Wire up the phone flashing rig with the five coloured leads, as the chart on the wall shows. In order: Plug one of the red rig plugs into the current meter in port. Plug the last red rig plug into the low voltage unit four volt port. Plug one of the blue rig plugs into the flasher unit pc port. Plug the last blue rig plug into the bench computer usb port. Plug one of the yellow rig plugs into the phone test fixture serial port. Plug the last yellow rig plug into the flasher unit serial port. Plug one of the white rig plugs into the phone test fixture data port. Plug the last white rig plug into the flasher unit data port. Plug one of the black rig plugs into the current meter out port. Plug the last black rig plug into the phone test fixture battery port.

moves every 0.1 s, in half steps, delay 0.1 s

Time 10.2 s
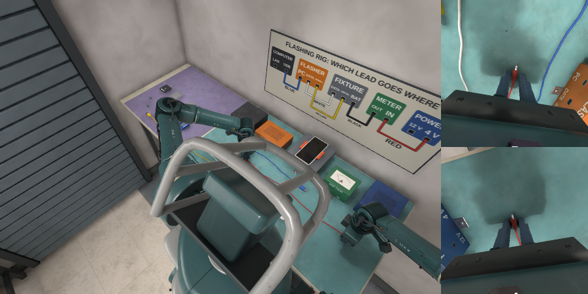C552 R600726314500600500428500431020e618638249 L514727404500600500575500567019e444644401

L500500500
hold
hold
hold
hold
hold
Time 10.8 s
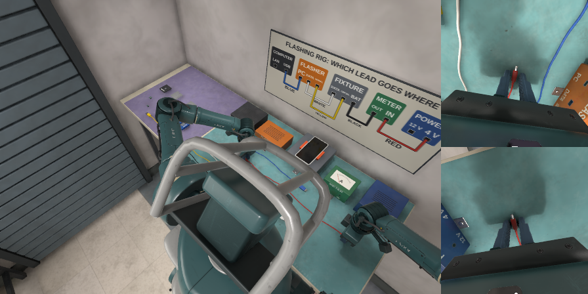C552 R600726314500600500428500431020e618638249 L514727404500600500575500567019e444644401

R500500500500500500481 L500500500500500500481
hold
hold
hold
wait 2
R500490500500496500500 L501486499500504500500
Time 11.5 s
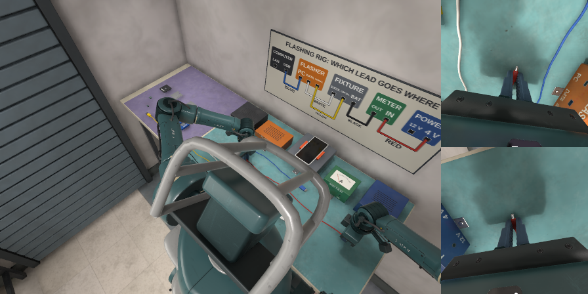C552 R600726314500600500428500431009e618638249 L514727404500600500575500567009e444644401

R503480500500490500500 L506470494500510500500
R504470499501482499500 L516456488500518500500
R506466497500476500500 L527452482500524500500
R510468499500470500500 L541462471500530500500
R514476500500466500500 L553476463500534500500
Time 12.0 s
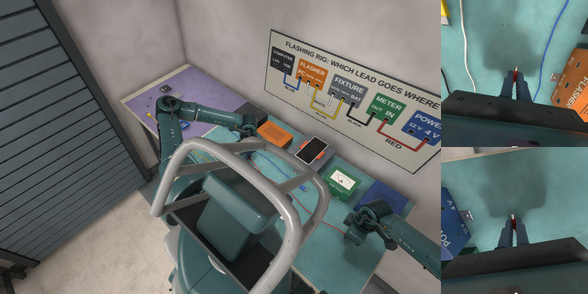C552 R601721314500600500437500422009e618635247 L517719401500600500582500557008e446642401

R520482497500464500500 L560488459500536500500
R524484496500464500500 L562496457500536500500e568490507
R524488496500464500500 L562500457500536500500e575488503
R527492496500464500500 L562500457500534500500
R527496496500464500500 L563498456499534499500
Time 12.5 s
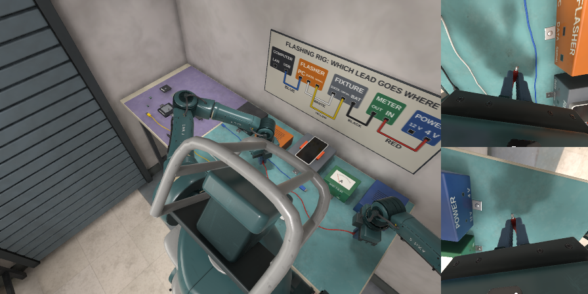C552 R606715313500600500465500406009e618634244 L533716391500600500596500528008e462639403

R528498495500464500500 L563498456499536499500
R528498495501464499500e500500489 L562500457500536500500
R528498495501464499500e500500492 L562500457500536500500
R528498495500464500500e500502494 L562498457499536499500
R528500495500464500500e500502494 L562498457499536499500
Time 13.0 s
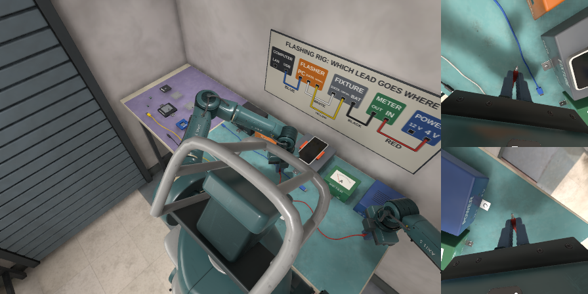C552 R614715312501600500498500400009e618635241 L549716380499600500600501495008e481639401

R528500495500464500500 L562500457501536499500
R527498496500464500500 L562500457501536499500
R527500496500464500500 L562498457500534500500
R527500496500462500500 L562498457500534500500
R528500495500462500500 L562500457499536499500
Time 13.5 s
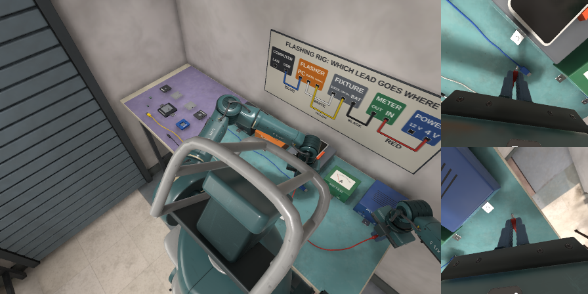C552 R621714311500600500532500405009e618636240 L566715368500600500593500462008e499640395

R528498495501464499500 L562500457500536497500
R530498496501464499500 L562500457501536499500
R527498496500466500500 L560498459500534500500
R521500496500472500500 L550498465500528500500
R517500497500480500500 L534500475499520499500
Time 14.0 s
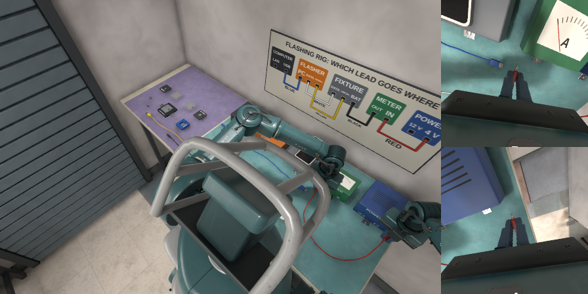C552 R629714310500600500561500421009e618637238 L583715357499600500575500434008e515643384

R508500500500488500500 L517500486500510497500
hold
R500500500
L500500503500500500500
hold
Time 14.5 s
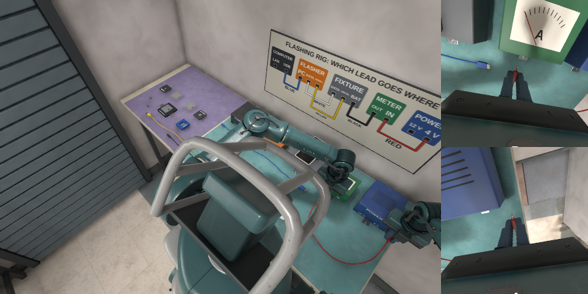C552 R631714309500600500569500428009e618638238 L587715354500600500569500428008e519644380

L500500500
hold
hold
L511502495
L526506489
L537514481501500501500
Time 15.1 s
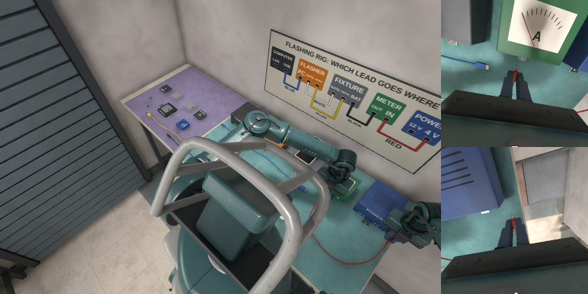C552 R631714309500600500569500427009e618638238 L589715353500600500569500427008e520645380

L543520478
L537524481
L524522488
L511512495
L504504499
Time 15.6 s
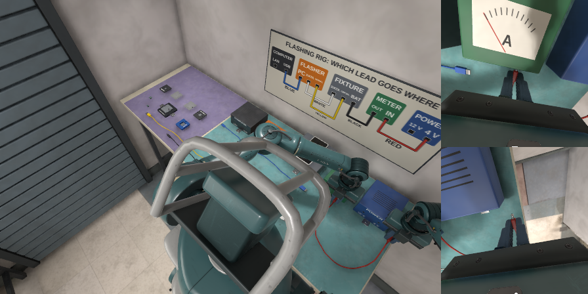C552 R631714309500600500569500427009e618638238 L598721349500600500569501427008e528649370

hold
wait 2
L501500501
L506500506
L508500509
L510500510
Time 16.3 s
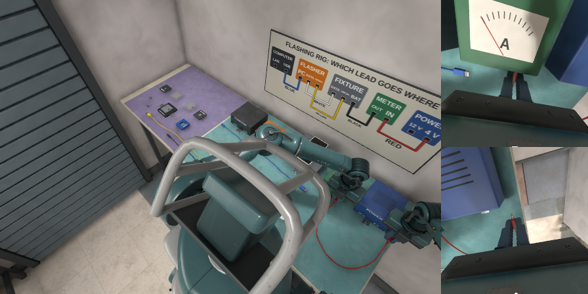C552 R631714309500600500569500427009e618638238 L599721350500600500569500428008e528650369

L511500511
L511500511
L511502511
L513502513
L513502513
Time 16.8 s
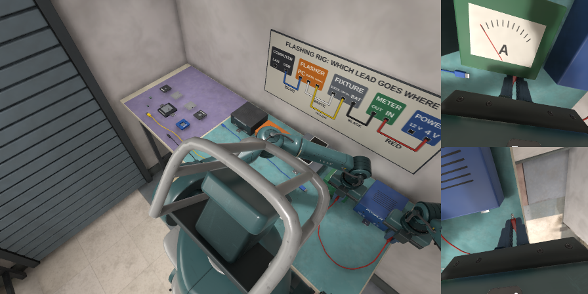C552 R631714309500600500569500427009e618638238 L600721350498600500569501427008e529651368

R501502501 L514502514
L513502513
L511502511
L513502513
L514502514
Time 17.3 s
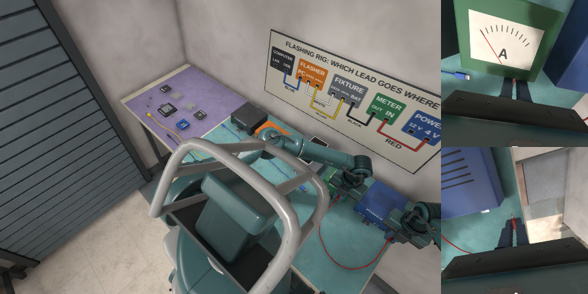C552 R631714309500600500569500427009e618638238 L601721351498600500569501427008e530651367

L515502516501500496500
hold
hold
L504502504501500499500
L506502506501500496500
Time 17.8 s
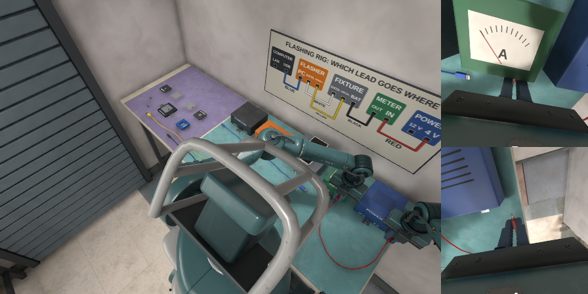C552 R631714309500600500569500427009e618638238 L601720351497600499568501427008e530651366

L503502503503500494500
L500502500
hold
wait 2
L499500499
L497500497
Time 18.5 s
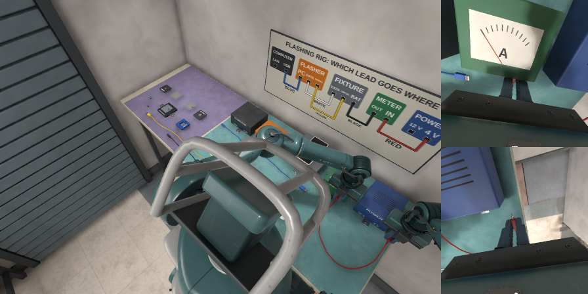C552 R631714309500600500569500427009e618638238 L601721351500600500568500427008e529650368

hold
hold
L500500500500500500500
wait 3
L500500500500500500511
hold
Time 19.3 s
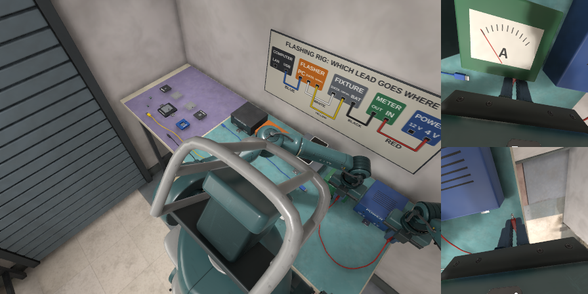C552 R631714309500600500569500427009e618638238 L601721351500600501568500427008e529650368

hold
hold
R499500504 L497496500
R491502514 L492486497499496501500
R483508528 L484474498499492501500
